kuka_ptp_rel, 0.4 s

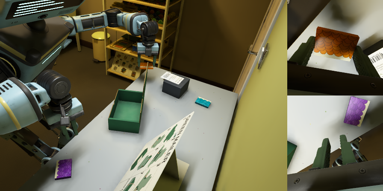R joints 149 76 -104 134 -80 92 -78, 382 -322 140, 9 0 -100, -69 -72 -6, 20. L joints 127 42 -87 88 -87 96 -31, 575 254 124, 1 1 -100, 98 22 1, 73. Torso joints 339. Base. Camera 660 -774 705, -6 79 -62, 99 14 7

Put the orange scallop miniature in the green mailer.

R: PTP_REL {A1 0.05, A2 0.02, A3 0.04, A4 -0.03, A5 0.05, A6 0.05, A7 -0.05}
L: PTP_REL {A1 1.00, A2 -5.98, A3 -0.30, A4 11.32, A5 2.42, A6 -0.89, A7 13.06}
L: GRIP(66.7)
